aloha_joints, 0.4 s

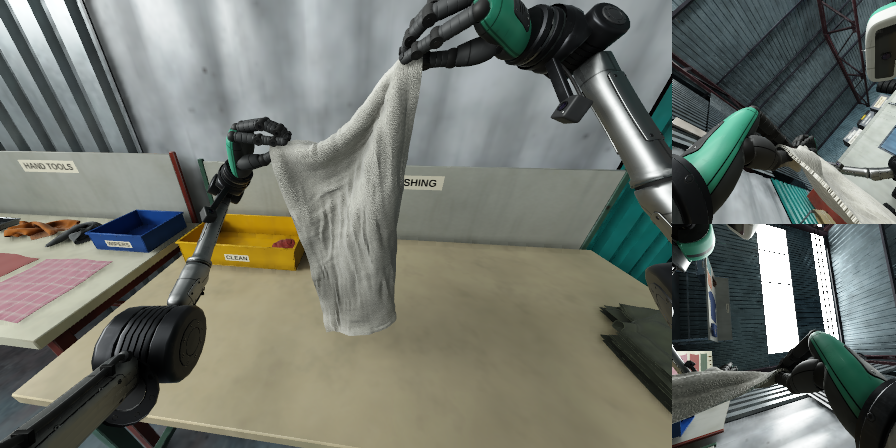R joints 89 28 -32 68 141 -77 -94, 502 -56 1448, 32 90 -29, -71 43 56, 0, tips 14 39 125, 19 51 126, 4 50 126, -13 47 122, -28 49 109. L joints 63 10 2 55 144 -96 -80, 520 144 1332, -14 -98 13, 36 -17 -91, 0, tips 12 -36 126, 17 -51 126, 5 -50 126, -13 -47 121, -28 -49 109. Torso joints 306. Base. Head 6 24. Camera 122 9 1390, 88 9 -47, 10 -100 -1
[1.103, 0.171, 0.031, 0.960, 2.522, -1.676, -1.393, 0.00, 0.012, -0.036, 0.126, 0.017, -0.051, 0.126, 0.005, -0.050, 0.126, -0.013, -0.047, 0.121, -0.028, -0.049, 0.109, 1.551, 0.482, -0.561, 1.180, 2.458, -1.350, -1.646, 0.00, 0.014, 0.039, 0.125, 0.019, 0.051, 0.126, 0.004, 0.050, 0.126, -0.013, 0.047, 0.122, -0.028, 0.049, 0.109, 0.306, 0.000, 0.000, 0.000, 0.098, 0.421]

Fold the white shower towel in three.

[1.146, 0.223, 0.013, 1.017, 2.416, -1.638, -1.482, 0.00, 0.017, -0.063, 0.116, 0.019, -0.037, 0.120, 0.005, -0.045, 0.123, -0.013, -0.047, 0.121, -0.028, -0.049, 0.109, 1.499, 0.540, -0.554, 1.209, 2.485, -1.324, -1.680, 0.00, 0.018, 0.063, 0.115, 0.019, 0.037, 0.120, 0.005, 0.043, 0.123, -0.013, 0.048, 0.122, -0.028, 0.049, 0.109, 0.306, 0.000, 0.000, 0.000, 0.098, 0.422]
